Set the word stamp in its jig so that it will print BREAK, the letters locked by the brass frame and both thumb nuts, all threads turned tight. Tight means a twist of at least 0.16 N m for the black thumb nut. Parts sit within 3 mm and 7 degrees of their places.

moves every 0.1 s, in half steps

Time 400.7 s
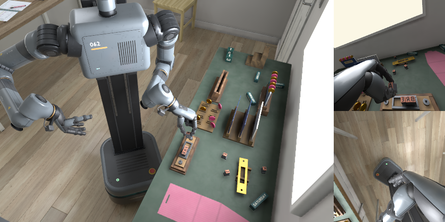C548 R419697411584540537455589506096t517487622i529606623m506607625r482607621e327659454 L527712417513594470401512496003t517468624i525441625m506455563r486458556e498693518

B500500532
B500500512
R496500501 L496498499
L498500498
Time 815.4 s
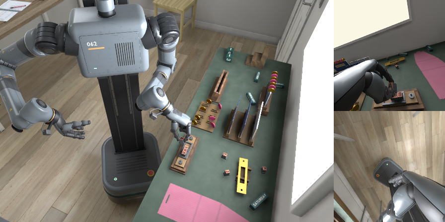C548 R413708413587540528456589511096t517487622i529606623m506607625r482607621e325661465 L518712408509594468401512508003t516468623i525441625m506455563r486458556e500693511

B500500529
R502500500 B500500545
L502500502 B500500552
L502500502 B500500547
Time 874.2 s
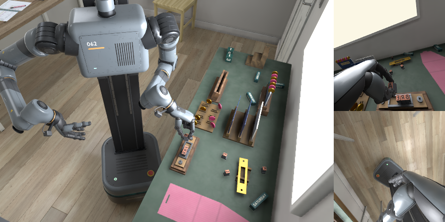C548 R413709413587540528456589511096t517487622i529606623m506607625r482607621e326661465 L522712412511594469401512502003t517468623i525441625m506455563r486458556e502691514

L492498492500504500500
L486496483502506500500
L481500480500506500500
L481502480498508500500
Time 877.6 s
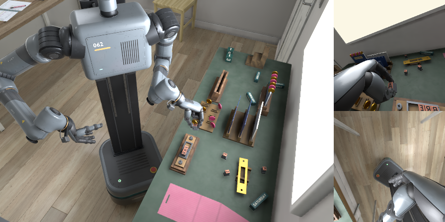C548 R425709409582540541455589504096t517487622i529606623m506607625r482607621e330661447 L533712426516594471402512487003t517468623i525441625m506455563r486458556e496691523

R498500500 L498498498 B500500449
R496500501 B500500449
B500500460
B500500479
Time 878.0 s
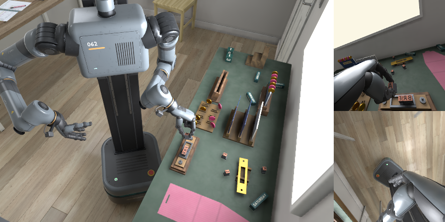C548 R413709413587540528456589511096t517487622i529606623m506607625r482607621e326661464 L522712413512594469401513501003t517468623i525441625m506455563r486458556e501691514

R504500499 L502502502
L504502501
hold
hold
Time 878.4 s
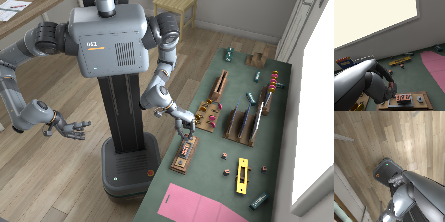C548 R413709413587540528456589511096t517487622i529606623m506607625r482607621e326661465 L522712412511594469401512502003t517468623i525441625m506455563r486458556e501691514

hold
hold
hold
L492498492500504500500
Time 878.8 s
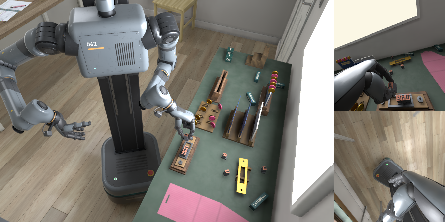C548 R413709413587540528456589511096t517487622i529606623m506607625r482607621e326661465 L522712412511594469401512502003t517468623i525441625m506455563r486458556e501691514

L483496481500506500500
L481500478500508500500
L481504480498508500500
L489502488
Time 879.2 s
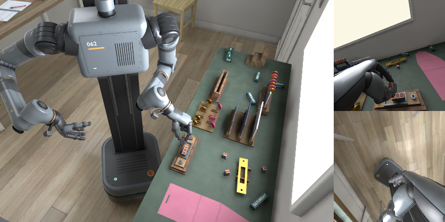C548 R413709413587540528456589511096t517487622i529606623m506607625r482607621e326661465 L518712408510594468401513507003t517468623i525441625m506455563r486458556e501693511

hold
hold
B500500501
B500500512
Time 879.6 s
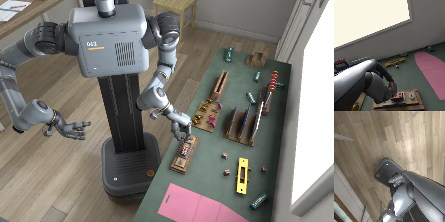C548 R413709413587540528456589511096t517487622i529606623m506607625r482607621e326661465 L518712408509594468401512508003t517468623i525441625m506455563r486458556e501693511

L500500500 B500500529
R502500500 B500500547
L502500502 B500500553
B500500548
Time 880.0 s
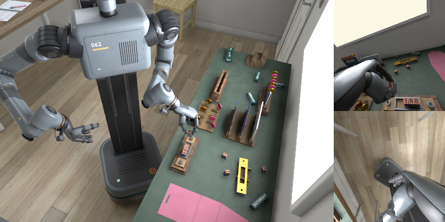C548 R424709410583540540455589505096t517487622i529606623m506607625r482607621e329661451 L528712419514594469401512494003t517468623i525441625m506455563r486458556e498693518

B500500532
L498500500
L498500498
hold
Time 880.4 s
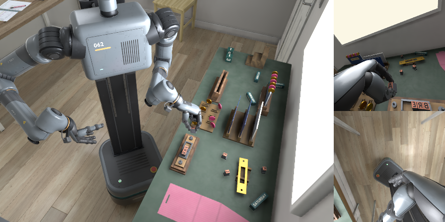C548 R426709409581540543455589503096t517487622i529606623m506607625r482607621e331661445 L530712422515594470401512490003t517468623i525441625m506455563r486458556e495693521

hold
hold
hold
hold
L500500502
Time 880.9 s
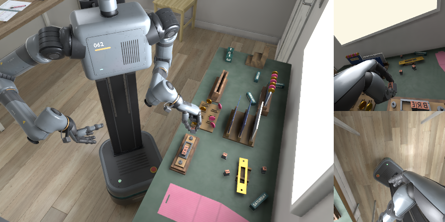C548 R426709409581540543455589503096t517487622i529606623m506607625r482607621e331661445 L530712422515594470401512490003t517468623i525441625m506455563r486458556e496693521

L506498509500496500500
L513496520502494502500
L516498525502492500500
L514502524500492498500
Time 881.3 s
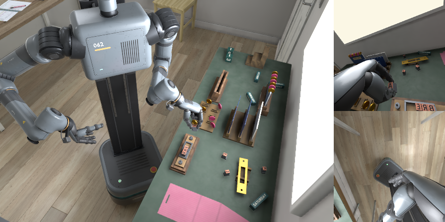C548 R426709409581540543455589503096t517487622i529606623m506607625r482607621e331661445 L533711426516594471402512487003t517468623i525441625m506455563r486458556e495692523

L507502513
L503502503
hold
hold
B500500498
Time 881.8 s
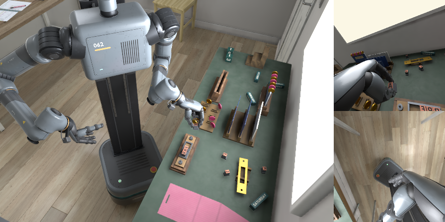C548 R426709409581540543455589503096t517487622i529606623m506607625r482607621e331661445 L534712427517594471402513485003t517468623i525441625m506455563r486458556e494691524

B500500488
B500500471
R498500500 B500500454
L498498498 B500500448
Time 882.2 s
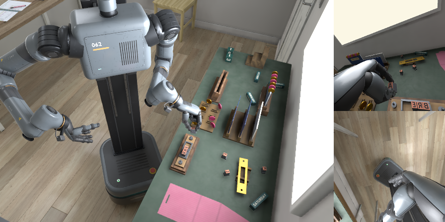C548 R421709410584540536455589507096t517487622i529606623m506607625r482607621e328661454 L529712420514594470401513492003t517468623i525441625m506455563r486458556e497691520

B500500453
B500500469
B500500488
R504500499 L504502501
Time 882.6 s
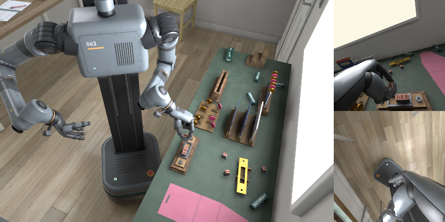C548 R413709413588540527456589512096t517487622i529606623m506607625r482607621e326661466 L522712411511594469401513502003t517468623i525441625m506455563r486458556e501691514

hold
hold
hold
Lt503485496
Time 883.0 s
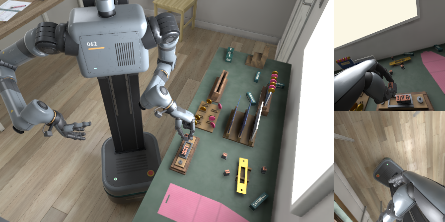C548 R413709413587540528456589511096t517487622i529606623m506607625r482607621e326661465 L522712412512594469401513502003t517468623i525441625m506455563r486458556e501691514

hold
hold
L492498492500504502500
L484496483502506502500
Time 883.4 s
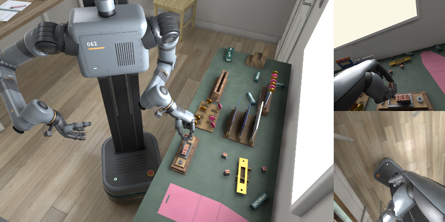C548 R414709413587540528456589511096t517487622i529606623m506607625r482607621e326661465 L522712411511594469401512503003t516468623i525441625m506455563r486458556e500692514

L481498478500508500500
L481502480498508500500e517506484
L487502489e520504489
hold
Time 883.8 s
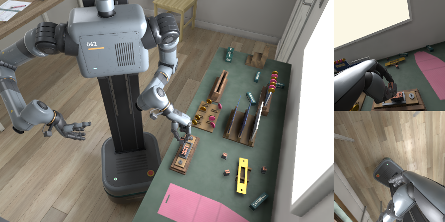C548 R413710413587540528456589511096t517487622i529606623m506607625r482607621e326661465 L518712408509594468401512508003t516468623i525441625m506455563r486458556e503693510

hold
L500500500
B500500502
B500500512
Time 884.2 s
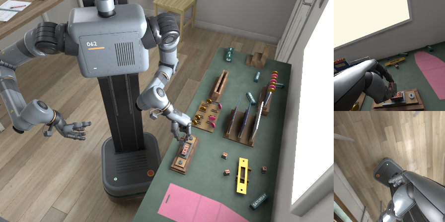C548 R413709413587540528456589511096t517487622i529606623m506607625r482607621e326661465 L518712408509594468401512508003t516468623i525441625m506455563r486458556e503693510

B500500529
R502500500 L502500502 B500500546
B500500553
B500500547
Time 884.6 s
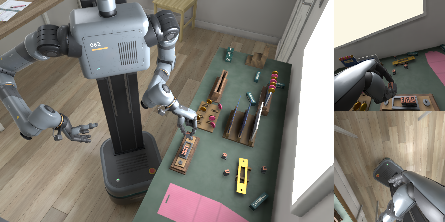C548 R422710410584540538455589506096t517487622i529606623m506607625r482607621e329661451 L527712417513594469401512496003t516468623i525441625m506455563r486458556e499693518

B500500531
B500500512
L498498498
hold
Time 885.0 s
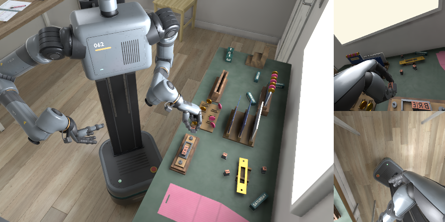C548 R427710409581540543455589503096t517487622i529606623m506607625r482607621e331661444 L531712423514594470401512490003t516468623i525441625m506455563r486458556e497693521

hold
hold
hold
hold
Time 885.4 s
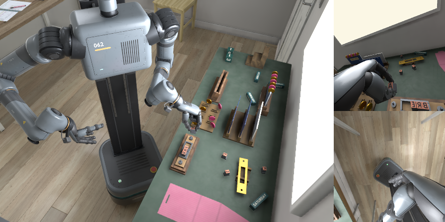C548 R427710409581540543455589503096t517487622i529606623m506607625r482607621e331661445 L530712422514594470401512490003t516468623i525441625m506455563r486458556e498693521

L506498509500496500500
L513496520502494500500
L516498525502494500500t504484495
L514504524500492498500
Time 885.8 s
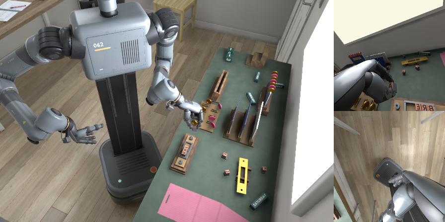C548 R426710409581540543455589503096t517487622i529606623m506607625r482607621e331661445 L533711425515595471402512487003t516468623i525441625m506455563r486458556e497692523

L507504515
L503500505
hold
hold
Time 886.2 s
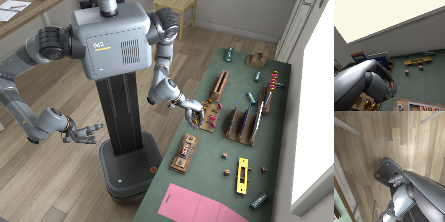C548 R426710409581540543455589503096t517487622i529606623m506607625r482607621e331661445 L534712427517594471402513485003t516468623i525441625m506455563r486458556e497691524

B500500499
B500500489
B500500471
R498500500 L498500498 B500500453
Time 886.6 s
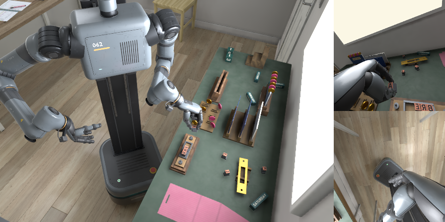C548 R423710410583540538455589506096t517487622i529606623m506607625r482607621e330661449 L531712422515594470401513490003t516468623i525441625m506455563r486458556e498691522

B500500447
B500500453
B500500468
hold
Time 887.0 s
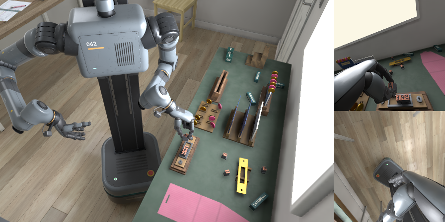C548 R413710413588540527456589512096t517487622i529606623m506607625r482607621e326661465 L521712411512594469401513503003t516468623i525441625m506455563r486458556e502691514

R504500499 L504500501
hold
hold
hold
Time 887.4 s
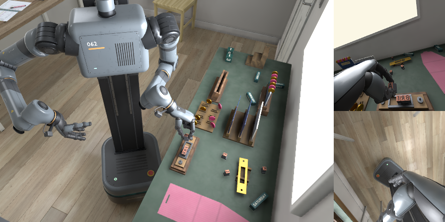C548 R414710413587540528456589511096t517487622i529606623m506607625r482607621e326661464 L522712412512594469401513502003t516468623i525441625m506455563r486458556e502691514

hold
hold
L500500498
L492498492500504502500
L484496483502506502500
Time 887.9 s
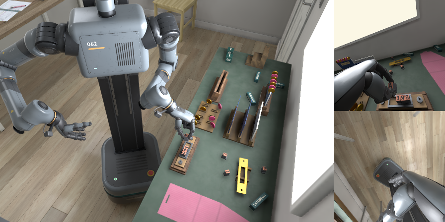C548 R414710413587540528456589511096t517487622i529606623m506607625r482607621e326661464 L522711411511594469401512503003t516468623i525441625m506455563r486458556e502692513

L481500478500508500500
L481504480498508500500
L489504488
L497500497
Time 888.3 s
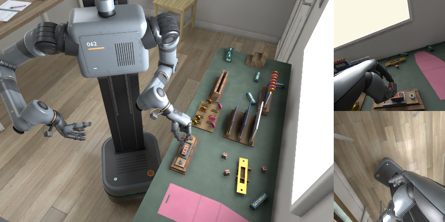C548 R414710413587540528456589511096t517487622i529606623m506607625r482607621e326661464 L518712407509594468401512508003t516468623i525441625m506455563r486458556e502693510

hold
hold
B500500502
B500500512
B500500529
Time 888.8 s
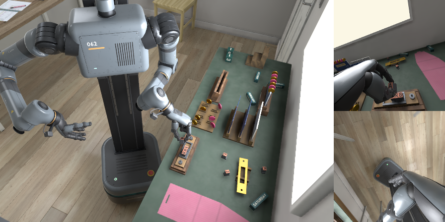C548 R414710412587540529456589511096t517487622i529606623m506607625r482607621e326661463 L519712408509594468401512507003t516468623i525441625m506455563r486458556e502693511

R502500500 B500500546
B500500552
L502500502 B500500547
B500500532
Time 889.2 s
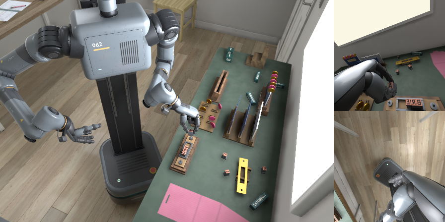C548 R425710409582540541455589504096t517487622i529606623m506607625r482607621e330661447 L529712420514594470401512492003t516468623i525441625m506455563r486458556e498693519

hold
L498500498
hold
hold
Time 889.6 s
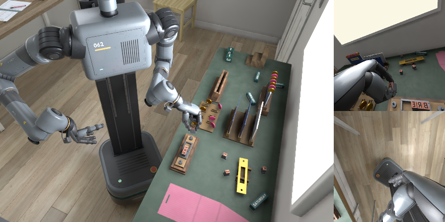C548 R427710409581540543455589503096t517487622i529606623m506607625r482607621e331661445 L530712422515594470401512490003t516468623i525441625m506455563r486458556e497693521

hold
hold
hold
L500500502
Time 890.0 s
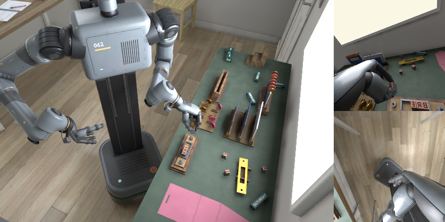C548 R427710409581540543455589503096t517487622i529606623m506607625r482607621e331661445 L530712422514594470401512490003t516468623i525441625m506455563r486458556e497693520

L507498511500496500500
L513496520502494500500
L516498523502494500500
L514504524500492500500
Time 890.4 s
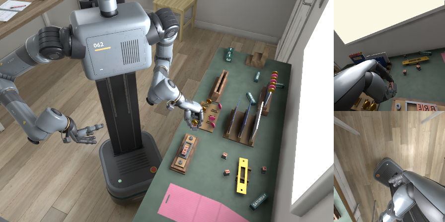C548 R427710409581540543455589503096t517487622i529606623m506607625r482607621e331661445 L533712426516595471402512486003t516468623i525441625m506455563r486458556e496692523

L507502515
hold
hold
hold
B500500494
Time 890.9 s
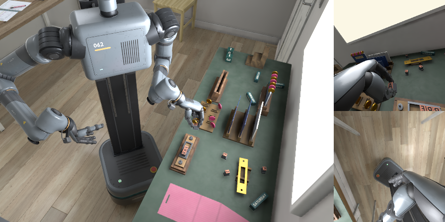C548 R427710409581540543455589503096t517487622i529606623m506607625r482607621e331661445 L534712427516594471402512485003t516468623i525441625m506455563r486458556e496691524

B500500480
B500500462
R498500500 L498500498 B500500449
R496500501 L498500498 B500500448
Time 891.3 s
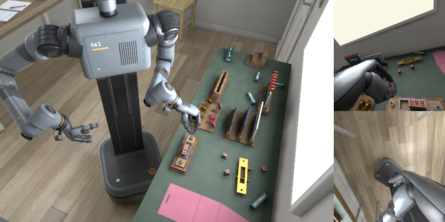C548 R419710411585540535455589508096t517487622i529606623m506607625r482607621e328661456 L528712419513594470401512494003t516468623i525441625m506455563r486458556e499691518

B500500459
B500500479
R504500499
L504500501
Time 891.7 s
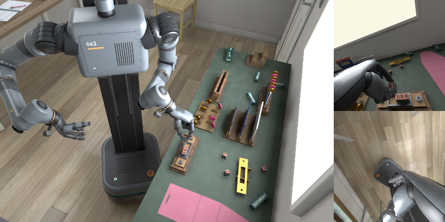C548 R413710413588540527456589511096t517487622i529606623m506607625r482607621e326661465 L522712412511594469401512502003t516468623i525441625m506455563r486458556e502692513

hold
hold
hold
hold
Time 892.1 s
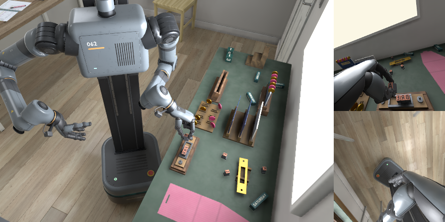C548 R414710413587540528456589511096t517487622i529606623m506607625r482607621e326661464 L522712412511594469401512502003t516468623i525441625m506455563r486458556e502691514

hold
L492498492500504500500
L484496483500506500500
L481500478500508500500
